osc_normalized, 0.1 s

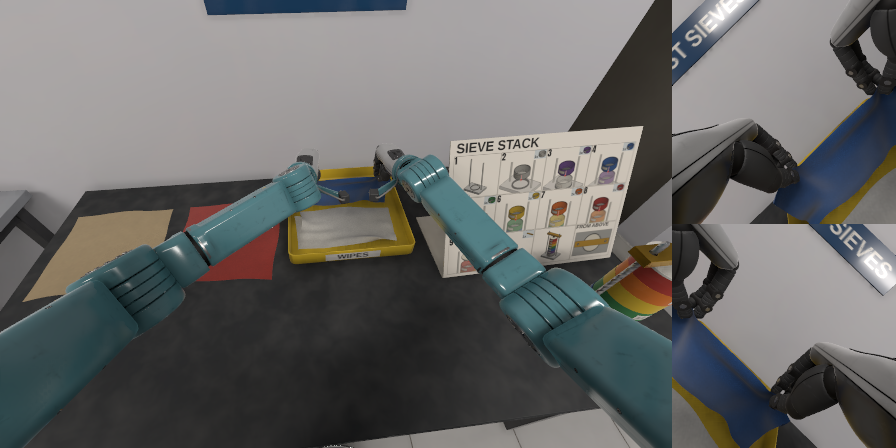R 735 -110 893, 45 9 -89, 87 17 45, 0, tips 15 38 125, 21 50 125, 3 47 125. L 715 60 894, 45 2 -89, -89 -3 -46, 0, tips 17 -39 125, 22 -51 126, 4 -47 126. Base. Head 0 48. Camera 150 0 1353, 67 0 -74, 0 -100 0

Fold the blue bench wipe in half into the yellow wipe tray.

[-0.055, -0.004, -0.027, 0.000, 0.000, 0.000, 1.00, 0.000, 0.000, 0.000, 0.000, 0.000, 0.000, 0.000, 0.000, 0.000, -0.055, -0.007, -0.024, 0.000, 0.000, 0.000, 1.00, 0.000, 0.000, 0.000, 0.000, 0.000, 0.000, 0.000, 0.000, 0.000, 0.000, 0.000, 0.000, 0.000, 0.000]
